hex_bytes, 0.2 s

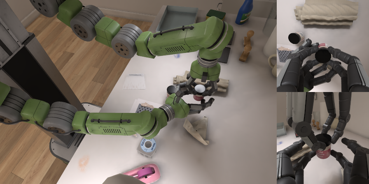R 156 638 420, 79 22 57, 59 -1 -81, 91, tips 18 -51 146, 18 56 147, -18 27 148, -18 -26 149. L 160 609 423, -1 100 0, 96 1 -27, 21, tips 19 19 145, 18 -18 145, -18 -16 145, -18 17 145. Camera 736, -10 81 57, 99 12 0

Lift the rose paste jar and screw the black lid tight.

77180181080080080075F80086180780079E80480081C7FD8007EE7F6800800800800800800F44800800800800800800800800800800800800
